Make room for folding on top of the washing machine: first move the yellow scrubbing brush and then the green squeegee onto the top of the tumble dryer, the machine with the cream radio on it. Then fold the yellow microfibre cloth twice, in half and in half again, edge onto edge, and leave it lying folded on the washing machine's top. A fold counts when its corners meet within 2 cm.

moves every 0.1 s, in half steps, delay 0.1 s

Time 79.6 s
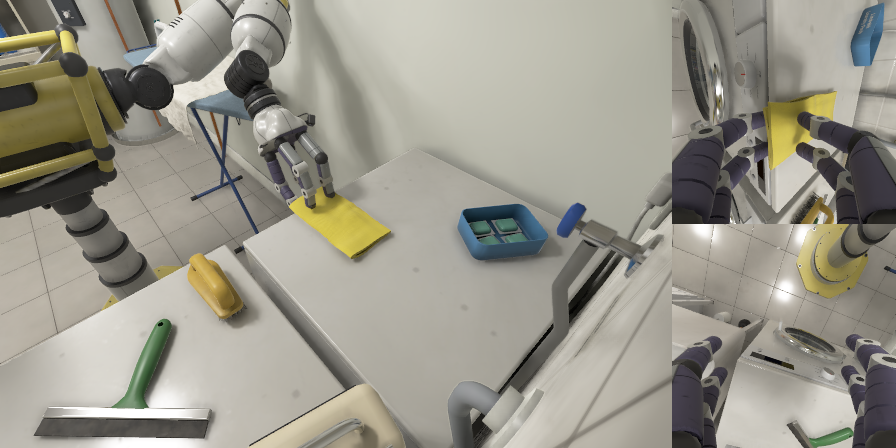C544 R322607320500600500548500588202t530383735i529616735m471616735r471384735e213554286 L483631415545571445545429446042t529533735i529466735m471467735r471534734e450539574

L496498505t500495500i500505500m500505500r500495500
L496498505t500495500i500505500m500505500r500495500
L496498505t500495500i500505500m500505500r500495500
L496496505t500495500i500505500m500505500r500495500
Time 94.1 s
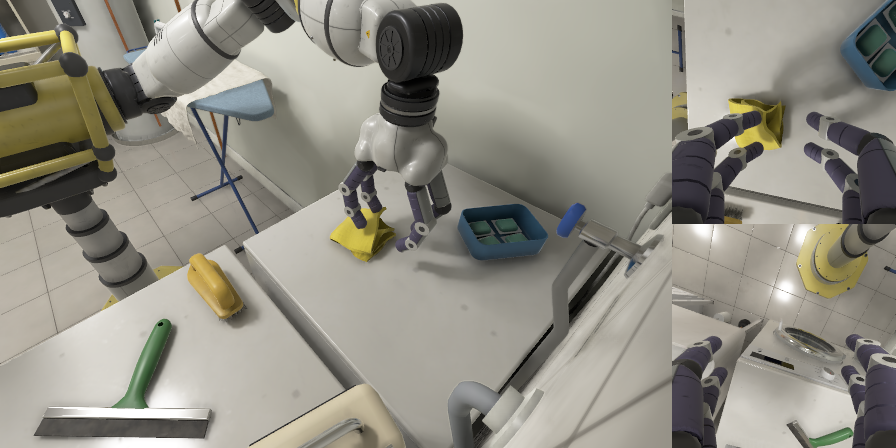C544 R322607320500600500548500588202t530383735i529616735m471616735r471384735e213554286 L524617375497600503578505438073t529549734i529451735m471451734r471549735e466533473

L491512509
L491512506
L496508505
hold
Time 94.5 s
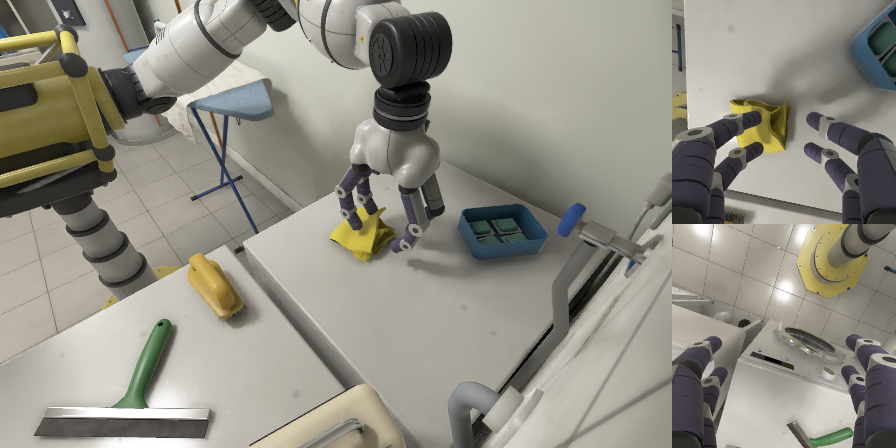C544 R322607320500600500548500588202t530383735i529616735m471616735r471384735e213554286 L522620377497600503578504438073t529549734i529451735m471451734r471549735e467533477

hold
hold
hold
L500484500
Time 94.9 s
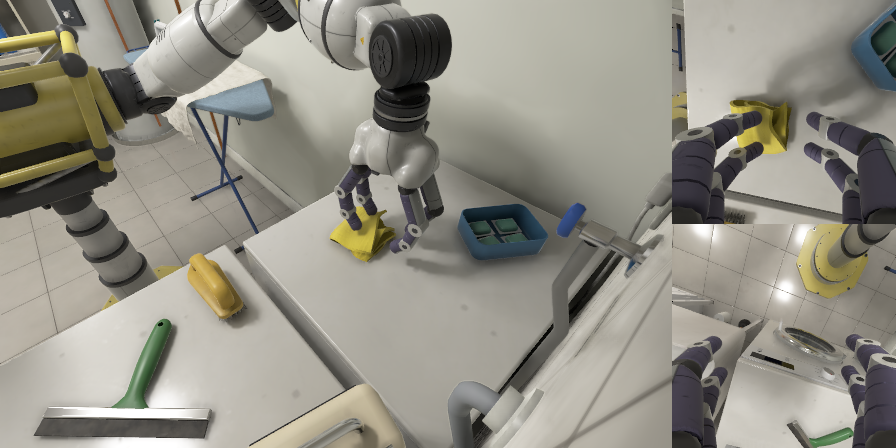C544 R322607320500600500548500588202t530383735i529616735m471616735r471384735e213554286 L522620377496600503578505438073t529549734i529451735m471451734r471549735e467533477

L502468504499500502500
L503468510493500507500
L507480515486500512500
L512488524478500516500
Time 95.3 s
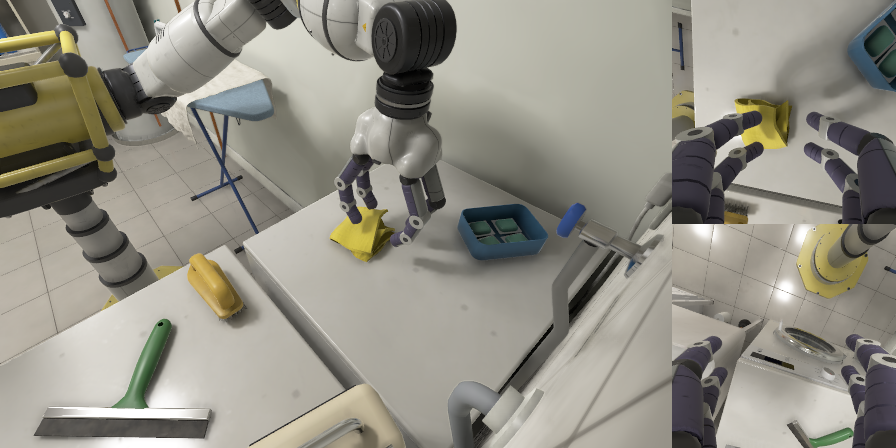C544 R322607320500600500548500588202t530383735i529616735m471616735r471384735e213554287 L522615378494600501578505438073t529549734i529451735m471451734r471549735e467532478

L513488529472500522500
L513488534470500525500
L514492532471498523500
L511494525475498521500
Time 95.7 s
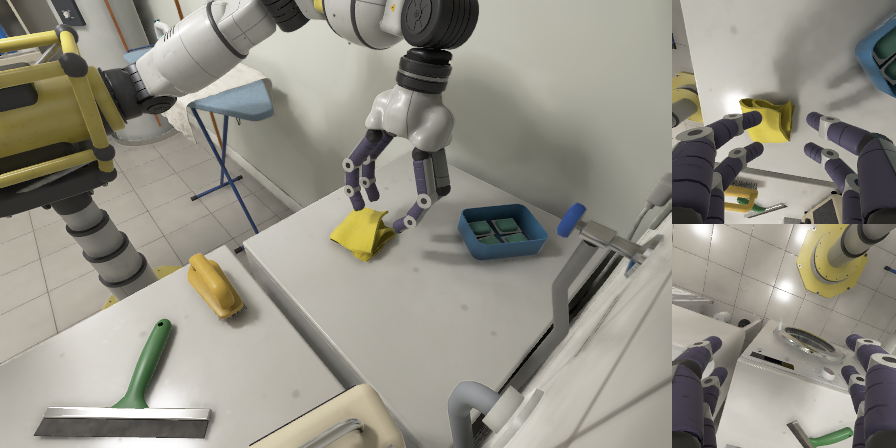C544 R322607320500600500548500588202t530383735i529616735m471616735r471384735e213554286 L524612383480596483577505436073t529549734i529451735m471451734r471549735e472538493

L508494523480500518500
L507498515486500512500
L506500509491500509500
L502498504495500504500
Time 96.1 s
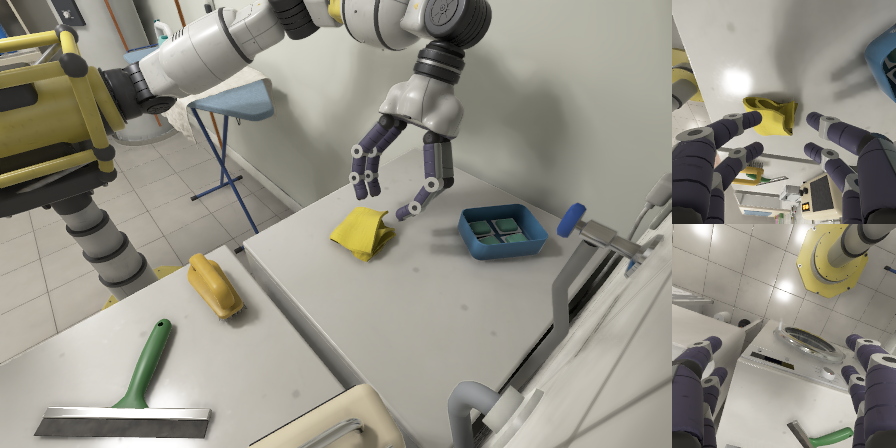C544 R322607320500600500548500588202t530383735i529616735m471616735r471384735e213554286 L526611387468589468577505436073t529549734i529451735m471451734r471549735e476545503

hold
hold
hold
Lt500516500
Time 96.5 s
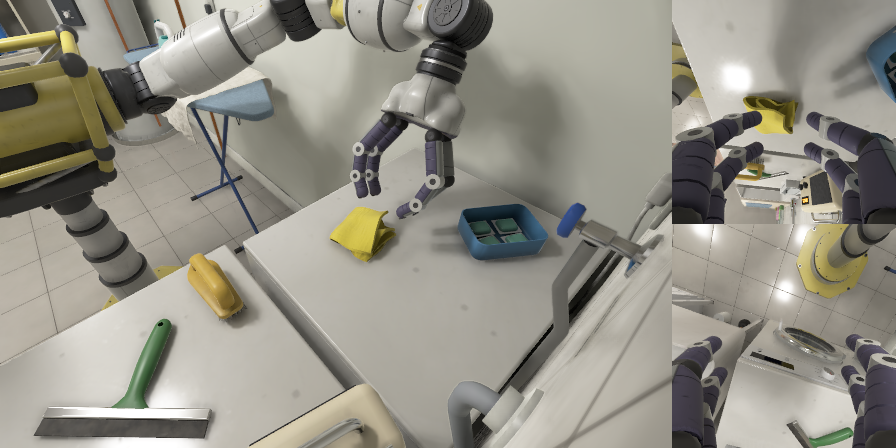C544 R322607320500600500548500588202t530383735i529616735m471616735r471384735e213554286 L526610388467588466577504436073t529549734i529451735m471451734r471549735e476547505

Lt500518500
hold
hold
hold
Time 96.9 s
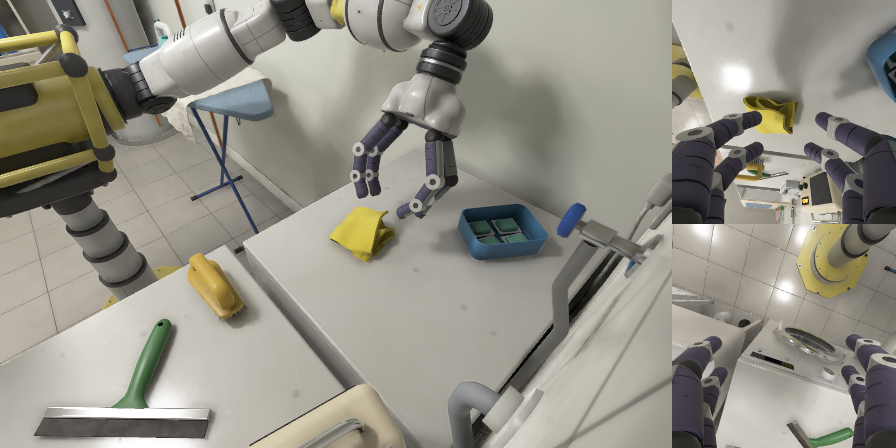C544 R322607320500600500548500588202t530383735i529616735m471616735r471384735e214554286 L526610388467588466577504436089t529566734i529451735m471451734r471549735e476546505

hold
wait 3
L489502502495500504500
L478506504491498509500
L467508508486496512500
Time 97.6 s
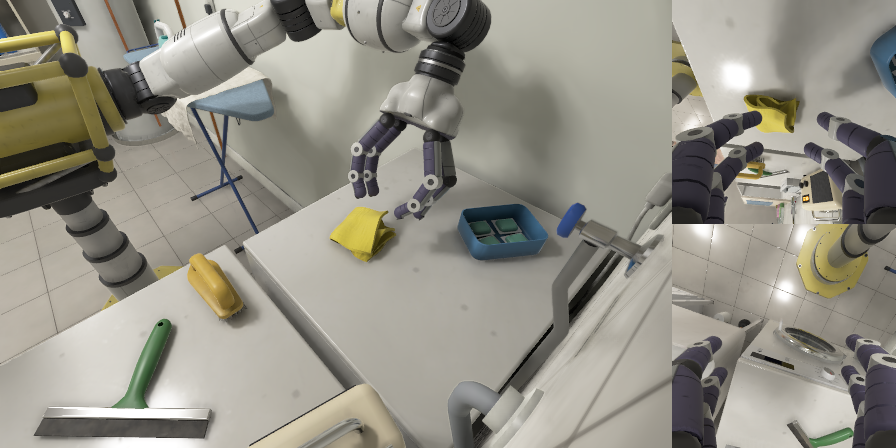C544 R322607320500600500548500588202t530383735i529616735m471616735r471384735e213554286 L524611388465587464577504436090t529567734i529451735m471451734r471549735e477547506

L461510509481496516500e510542571
L464512509482496514500e510546564
L473516507486498512500
L480520503491500509500
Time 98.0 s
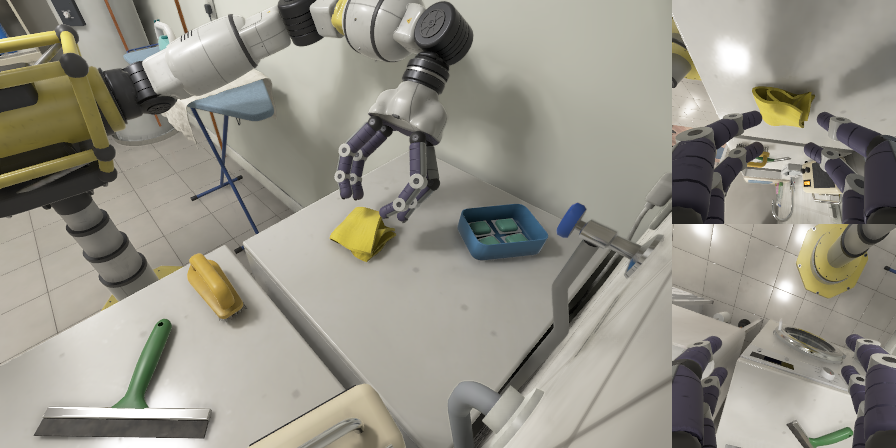C544 R322607320500600500548500588202t530383735i529616735m471616735r471384735e213555286 L516613389459579454578504438090t529567734i529451735m471451734r471549735e478554519

L488526503
L492530501
L494526501
L496516502
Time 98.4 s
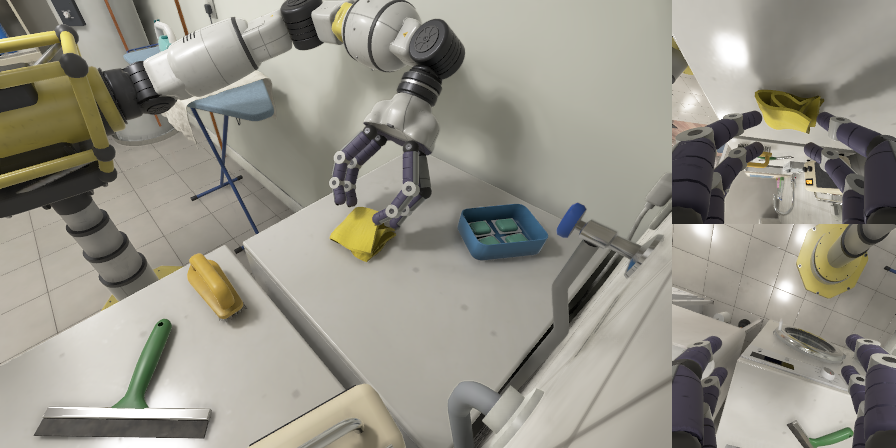C544 R322607320500600500548500588202t530383735i529616735m471616735r471384735e213554286 L514618389457577452578505438090t529567734i529451735m471451734r471549735e479558523

hold
hold
hold
L498504496
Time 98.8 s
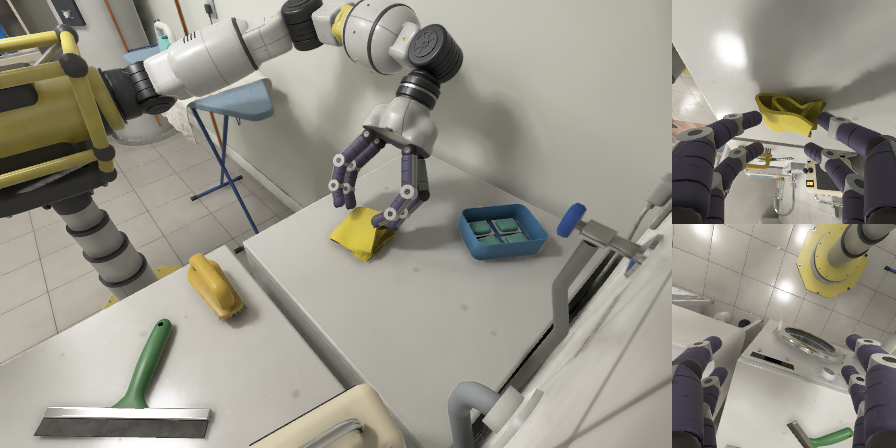C544 R322607320500600500548500588202t530383735i529616735m471616735r471384735e214554286 L513619389457576452578505438091t529567734i529451735m471451734r471549735e479559524

L497506493
L498506496
L498502499
hold
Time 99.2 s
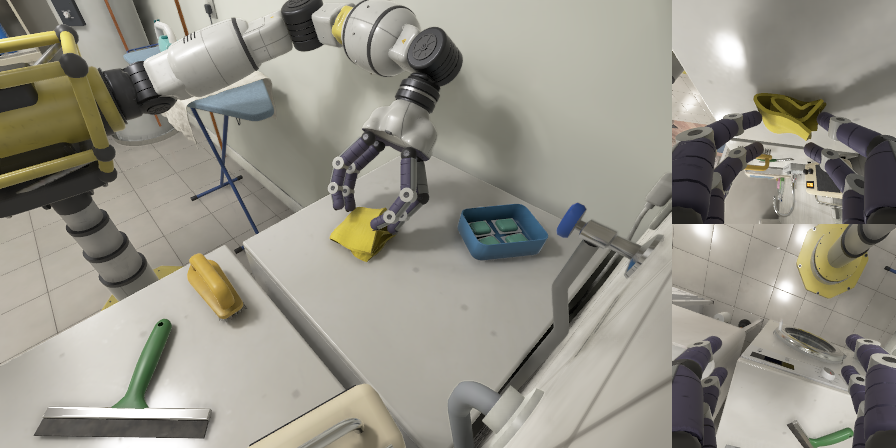C544 R322607320500600500548500588202t530383735i529616735m471616735r471384735e214554286 L513620388457577452578505438091t529567734i529451735m471451734r471549735e479559523

hold
hold
Lt500483500
hold
Lt500483500
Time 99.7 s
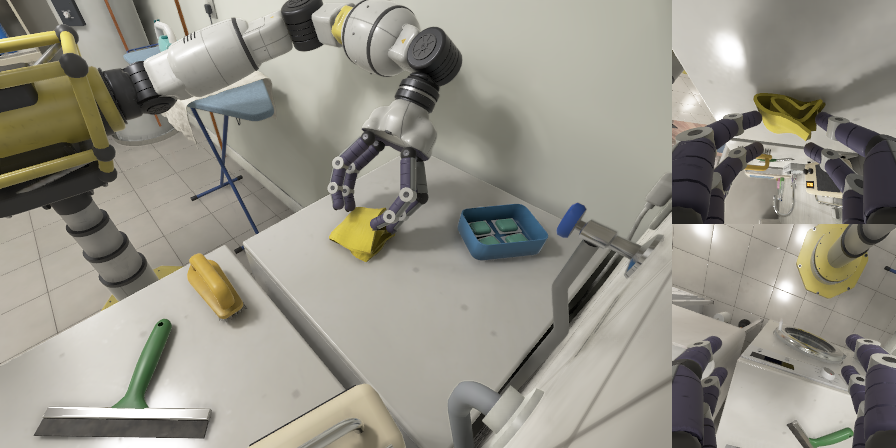C544 R322607320500600500548500588202t530383735i529616735m471616735r471384735e214554286 L513620388457576452578505438083t529559734i529451735m471451734r471549735e479559524

Lt500492500
hold
hold
hold
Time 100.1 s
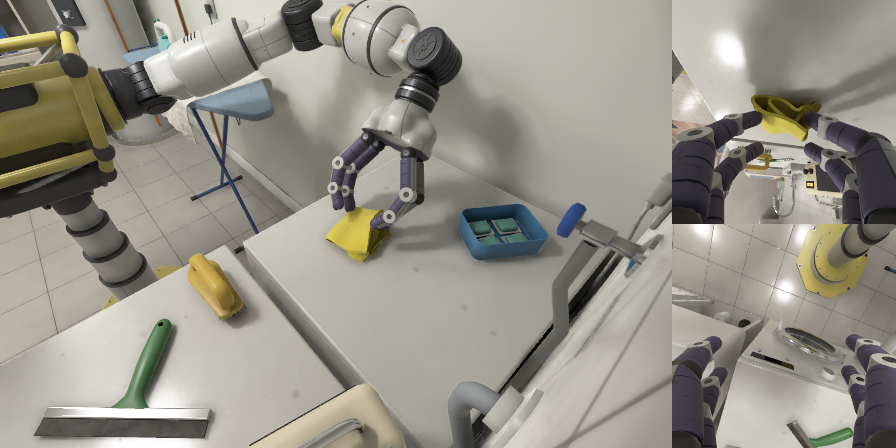C544 R322607320500600500548500588202t530383735i529616735m471616735r471384735e214554286 L513620388457576452578505438070t529547734i529451735m471451734r471549735e479559524

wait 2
Lt500516500i500487501
hold
Li500487501
Li500489499
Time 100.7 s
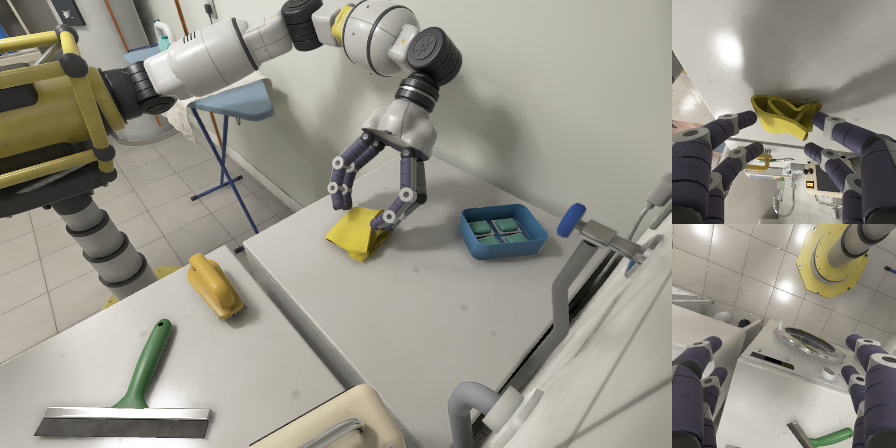C544 R322607320500600500548500588202t530383735i529616735m471616735r471384735e214554286 L513620388457576452578505438095t529560734i529440736m471451734r471549735e479559524

Li500490499
Li500491499
hold
hold
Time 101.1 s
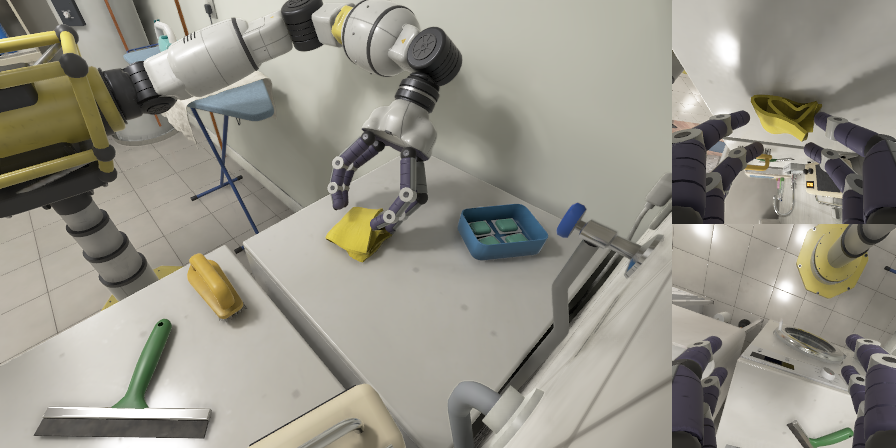C544 R322607320500600500548500588202t530383735i529616735m471616735r471384735e214554286 L513620388457576452578505438107t529562734i529429735m471451734r471549735e479559524

hold
L501492498t500495500i500512500m500494500r500505500
L502486497
L501484498t500495500i500512500m500495500r500505500
L499490502498502499500t501500500i500503500r500502500
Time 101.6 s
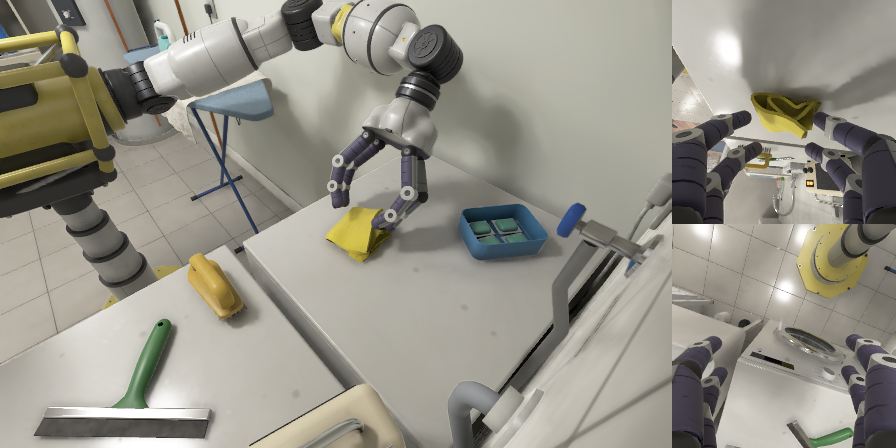C544 R322607320500600500548500588202t530383735i529616735m471616735r471384735e214554286 L513619388457576452578505438097t529559734i529436735m471448734r471552735e479558523

L496494502498504496500t500496499i500504499m500506499r500494499
L496498502496506495500t500497500i500505500m500499500r500501500
L493498503496506495500i500505500m500499500
L494500505495506496500t500496500i500507500m500503500r500497500
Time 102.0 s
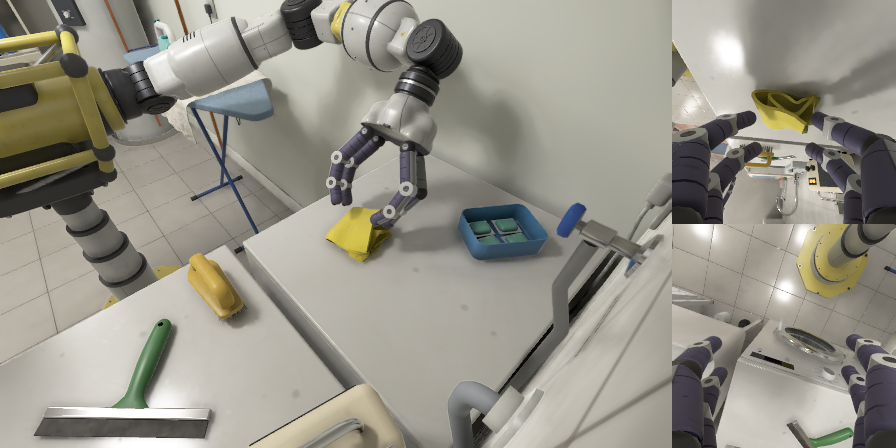C544 R322607320500600500548500588202t530383735i529616735m471616735r471384735e214554286 L512617388458577452576502436088t529555734i529442734m471449734r471551734e479558524

L495498504497506498500t500500501i500502500m500499500r500502500
L496498502498504499500
Lt500502500r500503500
Li500499500
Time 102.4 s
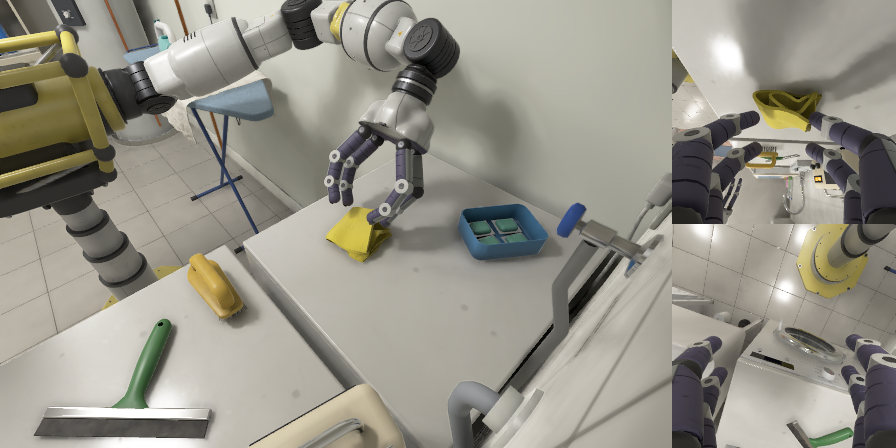C544 R322607320500600500548500588202t530383735i529616735m471616735r471384735e214554286 L511617389457576452574499433082t529554735i529447735m471448734r471553734e479558526

hold
hold
L500508500498500499500
L500516500
L502518501498500499500
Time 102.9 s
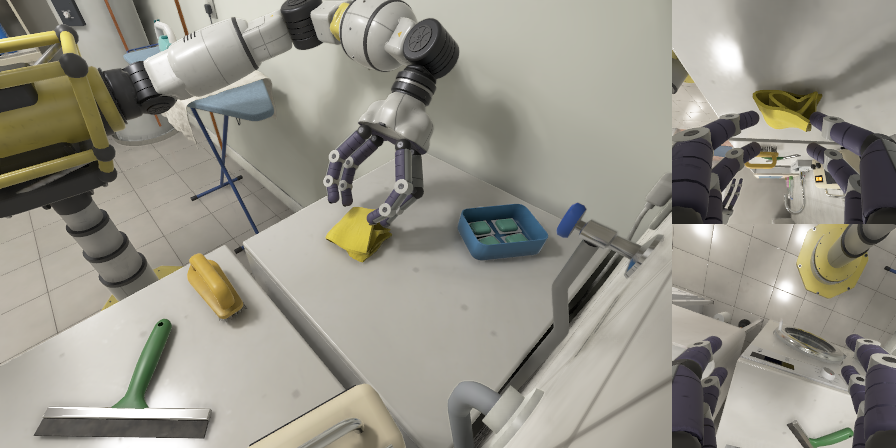C544 R322607320500600500548500588202t530383735i529616735m471616735r471384735e214554286 L511617389458576451574498432083t529555734i529446735m471447734r471554734e479559526

L500518500
L499516502
L499516502500500497500
L500510500
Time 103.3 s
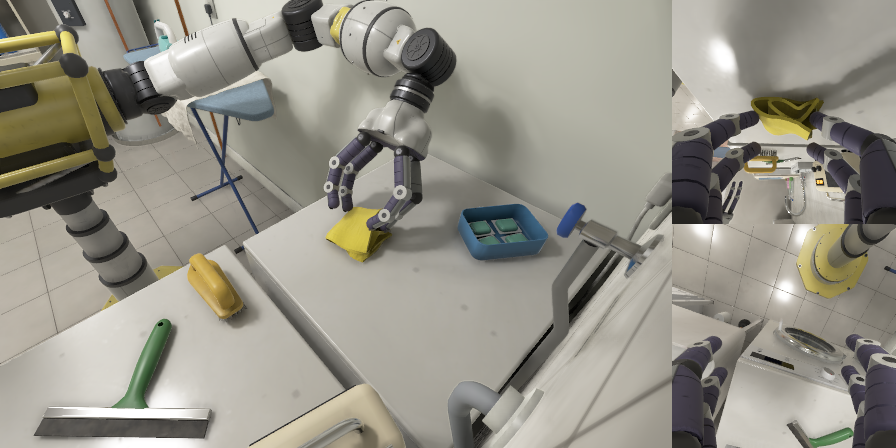C544 R322607320500600500548500588202t530383735i529616735m471616735r471384735e213554286 L511621389458576451574497432083t529555734i529446735m471447734r471554734e479560527

hold
hold
hold
L500502500
L500506500
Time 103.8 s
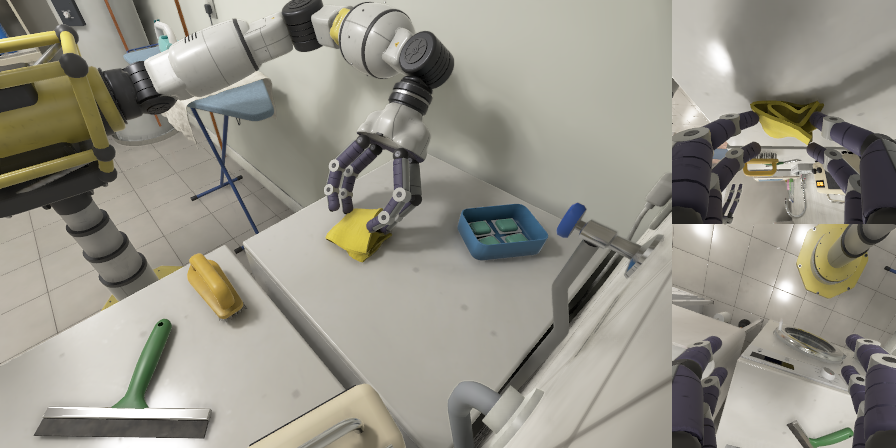C544 R322607320500600500548500588202t530383735i529616735m471616735r471384735e214554286 L511623389459577451574496432083t529555734i529446735m471447734r471554734e479560527

hold
hold
hold
Lt500515500
hold
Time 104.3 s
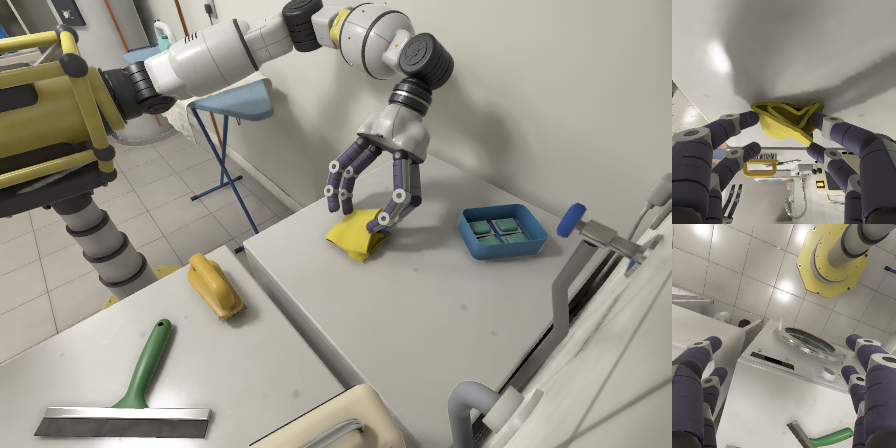C544 R322607320500600500548500588202t530383735i529616735m471616735r471384735e214554286 L511623389459577451574496432083t529555734i529446735m471447734r471554734e479561528

hold
hold
hold
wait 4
L498496503493498493500
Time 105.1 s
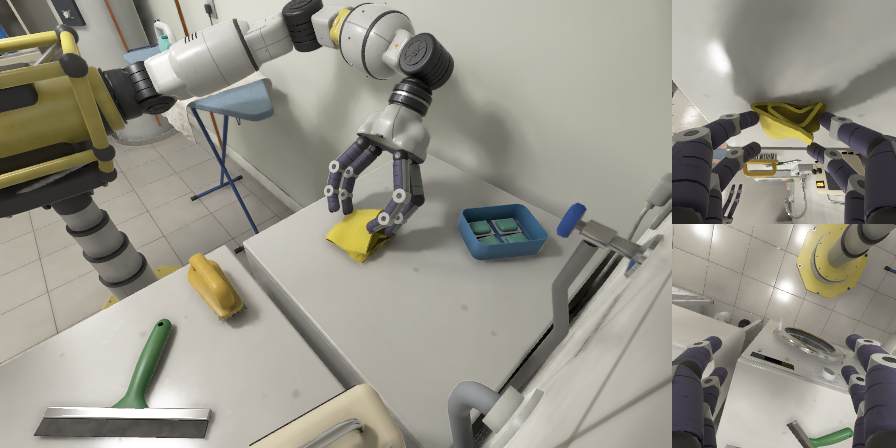C544 R322607320500600500548500588202t530383735i529616735m471616735r471384735e214554286 L511623389459577451574496432098t529569734i529446735m471447734r471554734e479561528

L495490506486494485500
L495488511483490483500e490538579
L497490510486490485500e489542573
L500496507490490490500
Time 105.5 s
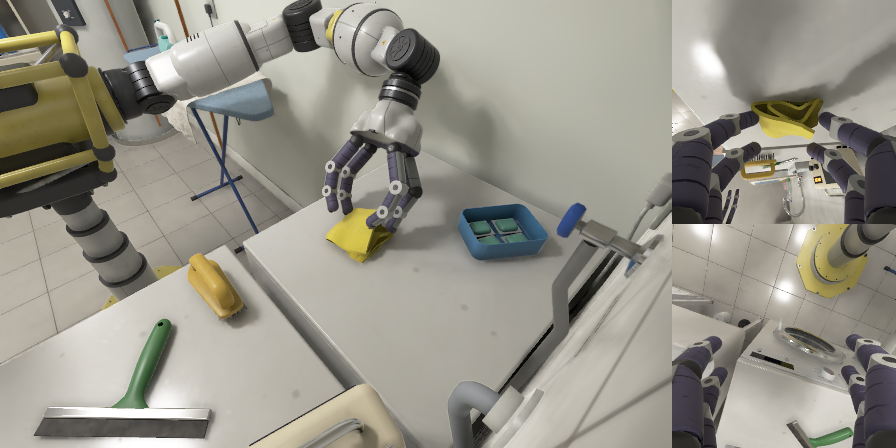C544 R322607320500600500548500588202t530383735i529616735m471616735r471384735e213554286 L511622390468576444575484436098t529569734i529446735m471447734r471554734e477565538

L499496504494490495500
hold
hold
hold
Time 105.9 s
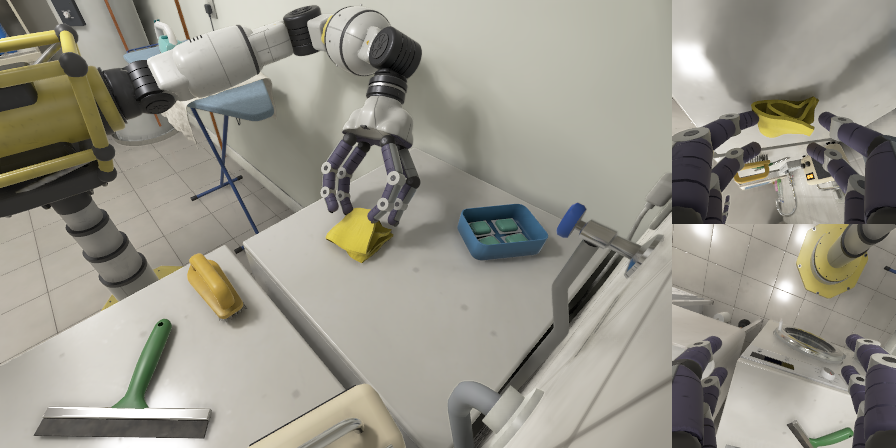C544 R322607320500600500548500588202t530383735i529616735m471616735r471384735e213554286 L511621391476575438578477442098t529569734i529446735m471446734r471554734e476570546

hold
Lt500485500
Lt500482500
Lt500483500
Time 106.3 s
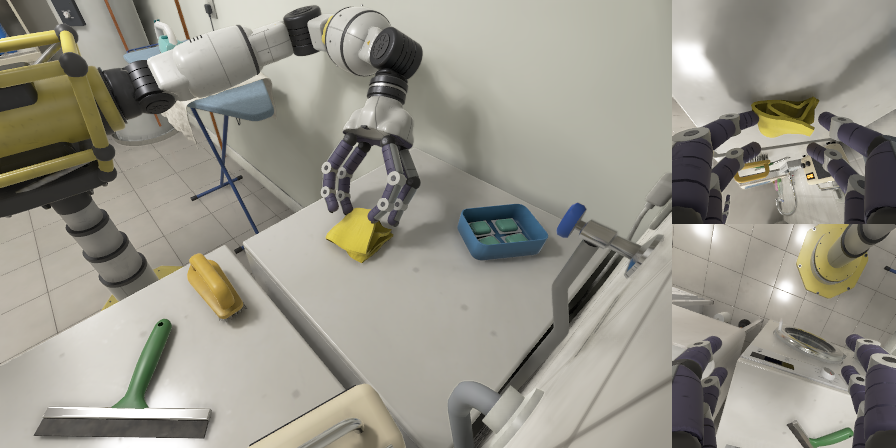C544 R322607320500600500548500588202t530383735i529616735m471616735r471384735e213554286 L511621391475575438578477442096t529567734i529446735m471446734r471554734e476570546

Lt500489500
hold
hold
hold
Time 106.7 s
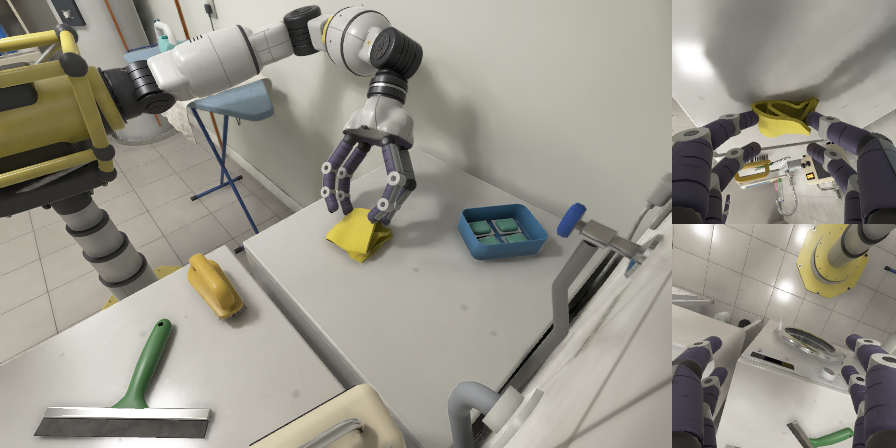C544 R322607320500600500548500588202t530383735i529616735m471616735r471384735e213554286 L511621391475575438578478442076t529548734i529446735m471446734r471554734e476570546

hold
hold
L504504498505500506500
L505506496509498511500
L506506495509500511500
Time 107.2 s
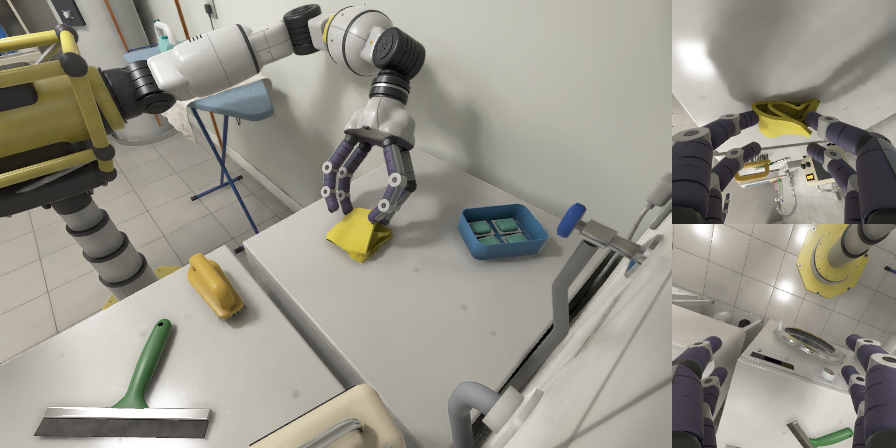C544 R322607320500600500548500588202t530383735i529616735m471616735r471384735e214554286 L511621391473575440579482441076t529547734i529446735m471446734r471554734e476569545

L505504496507502510500
L504504498509502509500
L502506497507502507500
hold
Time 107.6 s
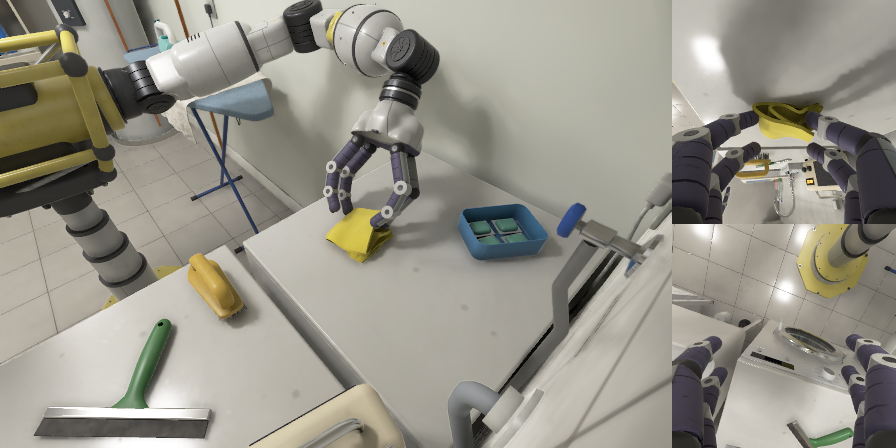C544 R322607320500600500548500588202t530383735i529616735m471616735r471384735e214554286 L512622390466576445579491440075t529547734i529446735m471446734r471554734e478565537

L501502498502500501500
hold
L500498500
hold
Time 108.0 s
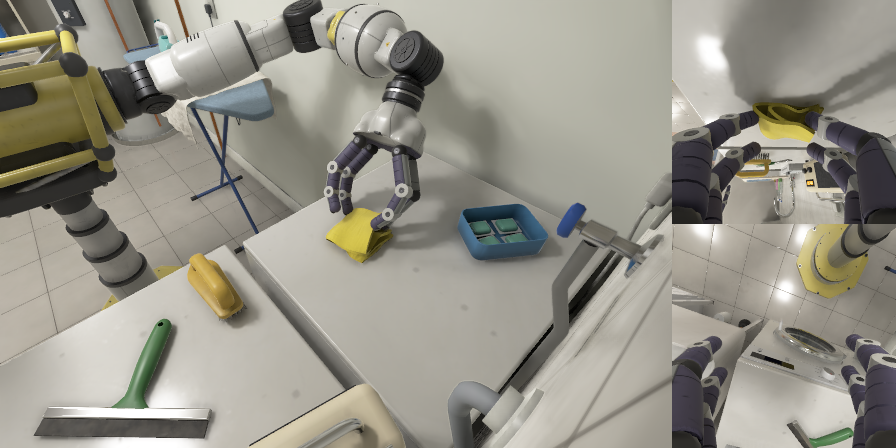C544 R322607320500600500548500588202t530383735i529616735m471616735r471384735e214554286 L512623390465576446579493440075t529547734i529446735m471446734r471554734e478563535

L504498498504498505500
L506494495509498511500
L506492492513498517500
L506494492516498519500
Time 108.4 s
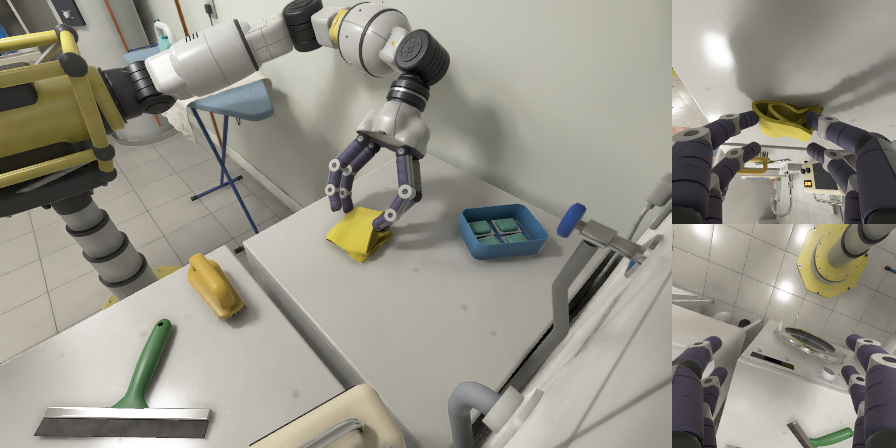C544 R322607320500600500548500588202t530383735i529616735m471616735r471384735e214554286 L513622389461576448580500440075t529547734i529446735m471446734r471554734e478562532

L509494491516498522500
L511496488516498522500
L511496488516498522500
L510496490516498519500
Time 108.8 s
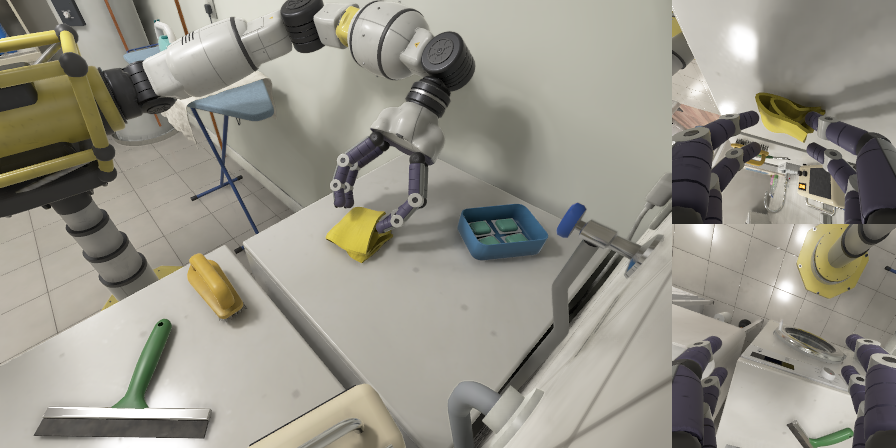C544 R322607320500600500548500588202t530383735i529616735m471616735r471384735e214554286 L514620388449574456580521443075t529547734i529446735m471446734r471554734e480557516

L507498493514498515500
L505498494511498513500
L504500495507500507500
hold
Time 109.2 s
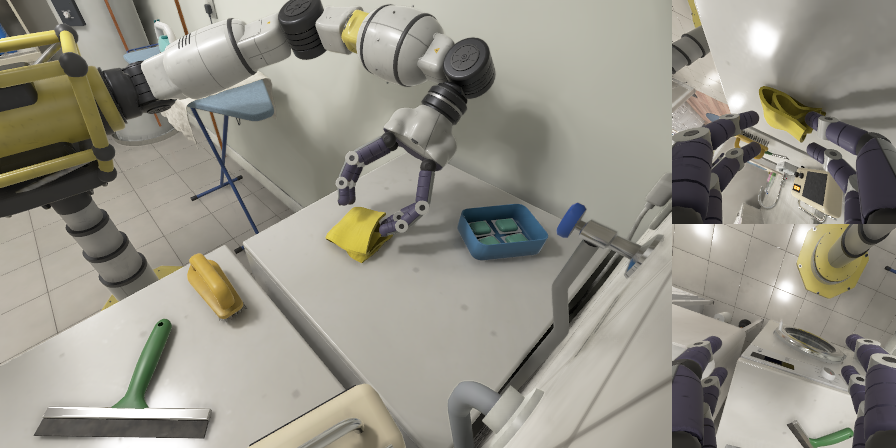C544 R322607320500600500548500588202t530383735i529616735m471616735r471384735e214554286 L516619387441571462577535447075t529547734i529446735m471446734r471554734e480557502

L500500500500500500500
hold
hold
Li500509500
Li500505502
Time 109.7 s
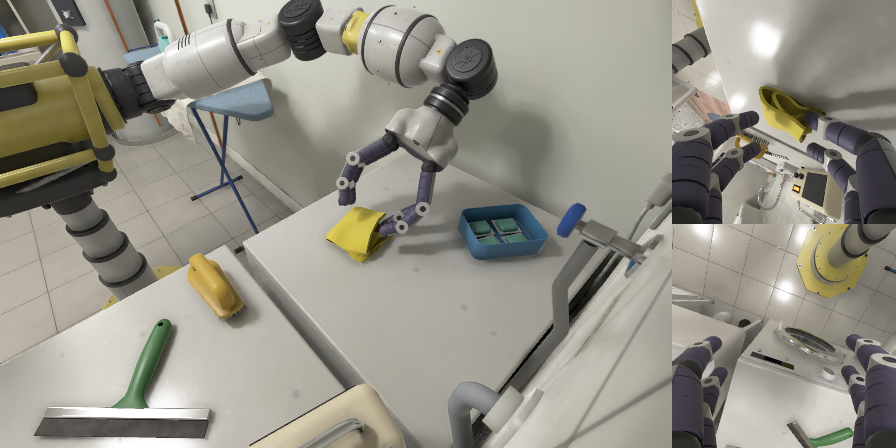C544 R322607320500600500548500588202t530383735i529616735m471616735r471384735e213554286 L516619387441571462577536447075t529546734i529446735m471446734r471554734e480557500

Li500505502
Li500506502
hold
Li500507501
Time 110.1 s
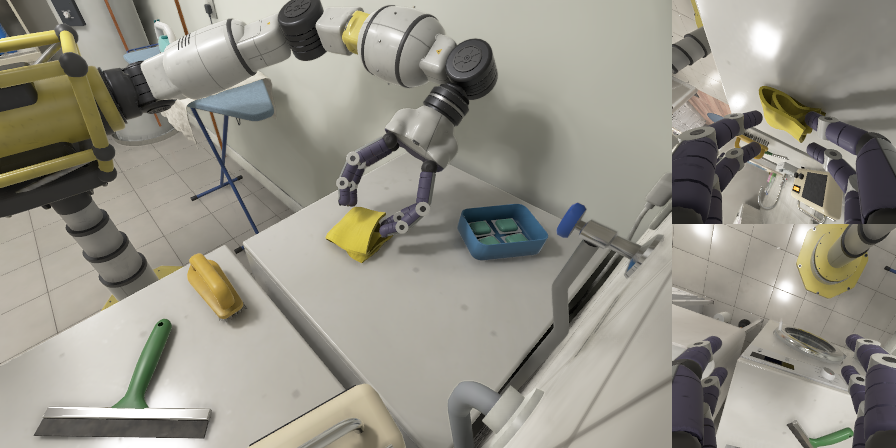C544 R322607320500600500548500588202t530383735i529616735m471616735r471384735e213554286 L516619387441571462577536447069t529546734i529452736m471446734r471554734e480557500

Li500508500
Li500509500
Li500509499
Li500509499
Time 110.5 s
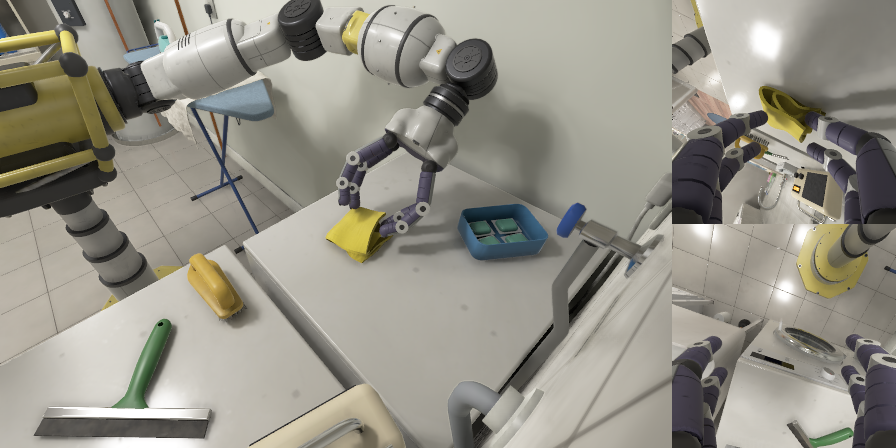C544 R322607320500600500548500588202t530383735i529616735m471616735r471384735e213554286 L516619387441571462577536447059t529546734i529462737m471446734r471554734e480557500

Li500509499
Li500509499
L500502500i500509499
L497504500496500495500i500509498
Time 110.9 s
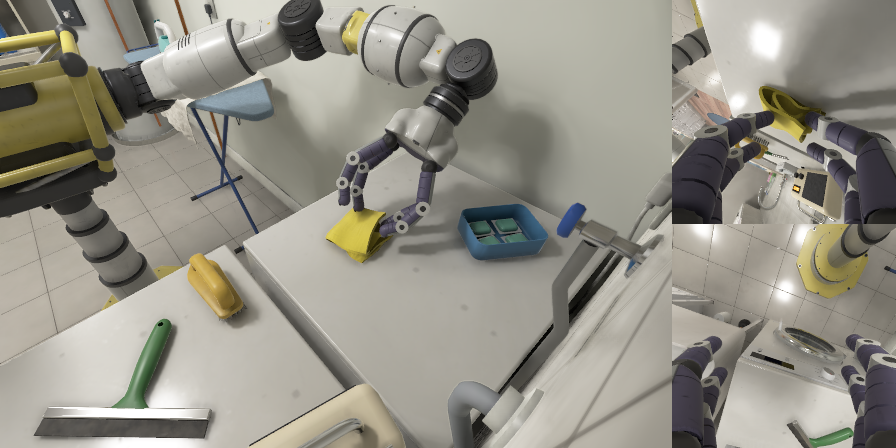C544 R322607320500600500548500588202t530383735i529616735m471616735r471384735e213554286 L516619387441571462577536447048t529546734i529472736m471446734r471554734e480557500

L495508504492500487500i500507499
L491508509489500482500
L489508509485500479500
L491510509484498478500
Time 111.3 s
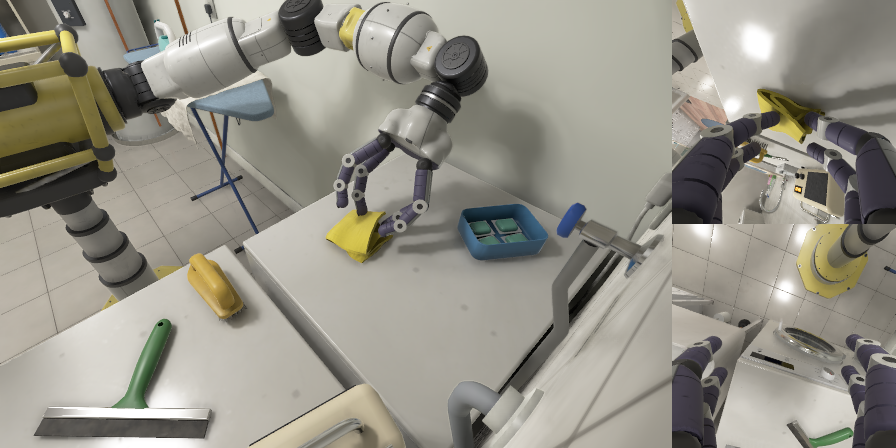C544 R322607320500600500548500588202t530383735i529616735m471616735r471384735e213554286 L515620387447574459579526445039t529546734i529481735m471446734r471554734e480556509

L491510509484498478500
L491508509486500482500
L493508507488500486500
hold
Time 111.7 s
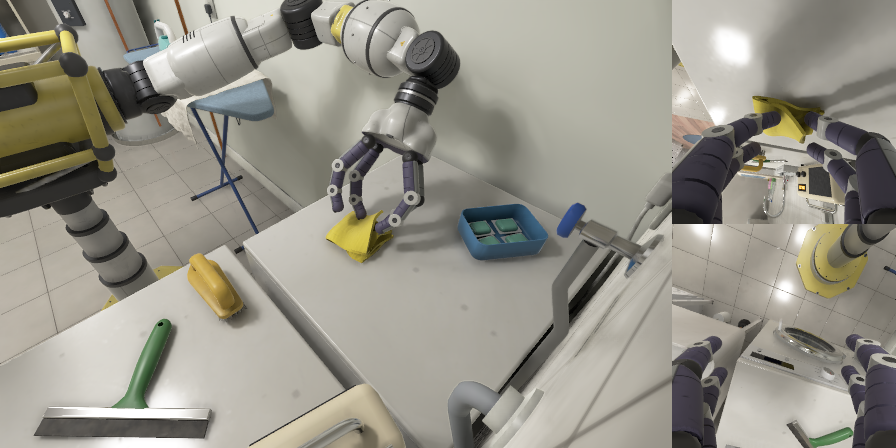C544 R322607320500600500548500588202t530383735i529616735m471616735r471384735e213554286 L513622388459577450582507443038t529546734i529482734m471446734r471554734e479558526

L499504502498500499500
hold
hold
Li500494499
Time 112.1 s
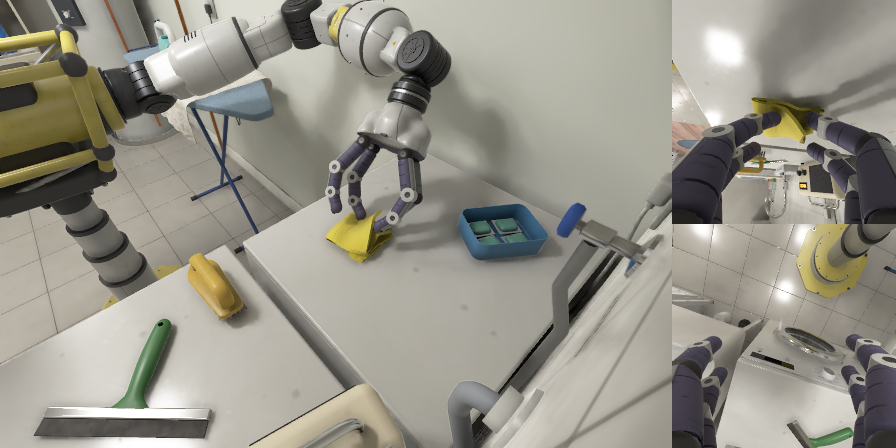C544 R322607320500600500548500588202t530383735i529616735m471616735r471384735e213554286 L513622389462577448582503443038t529546734i529483734m471446734r471554734e478559529

hold
L500504500
Li500491501
Li500490502
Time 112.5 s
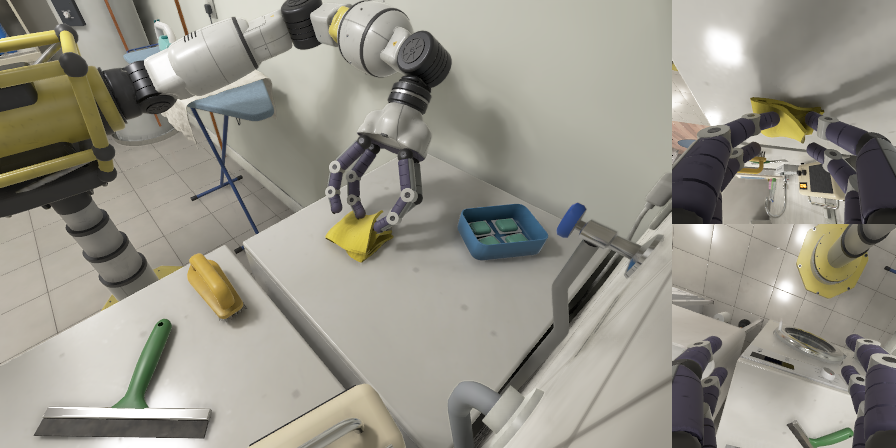C544 R322607320500600500548500588202t530383735i529616735m471616735r471384735e213554286 L513623388462577448582503443041t529546734i529480732m471446734r471554734e478559529

Li500490502
Li500489502
Li500489502
hold
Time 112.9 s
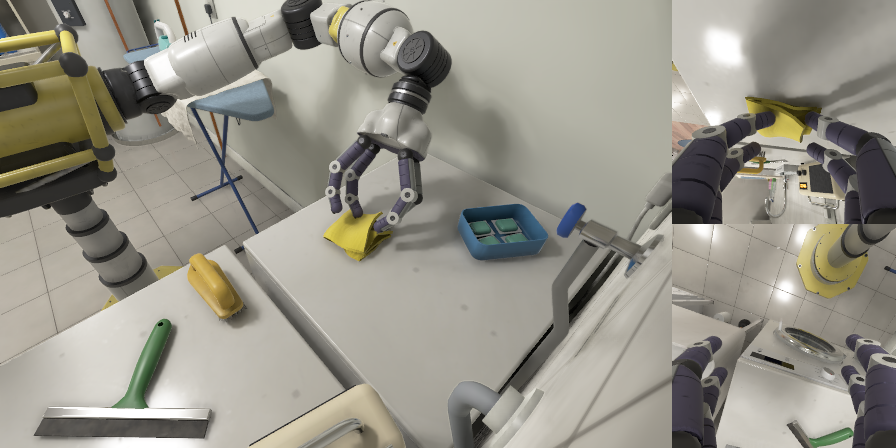C544 R322607320500600500548500588202t530383735i529616735m471616735r471384735e213554286 L513623389462577448582503443049t529546734i529472733m471446734r471554734e478559529

hold
hold
hold
L500496500
L500486500
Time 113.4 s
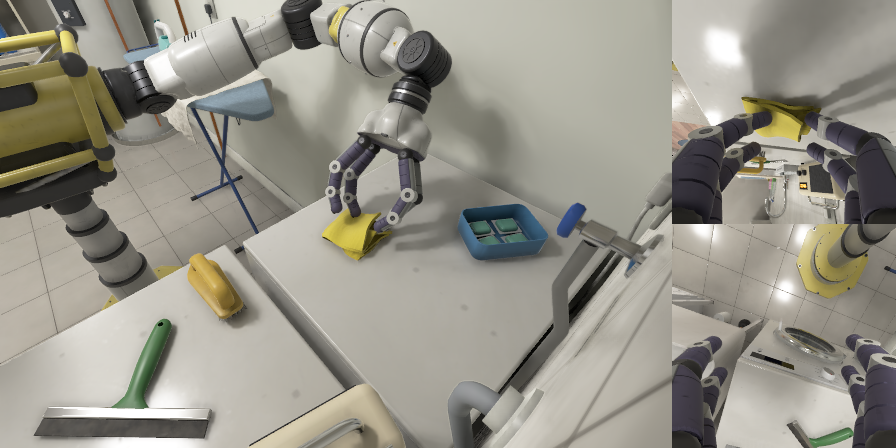C544 R322607320500600500548500588202t530383735i529616735m471616735r471384735e213554286 L513622389462577448582503443053t529546734i529468733m471446734r471554734e478559529

L501478498
L504474495
L502482497
hold
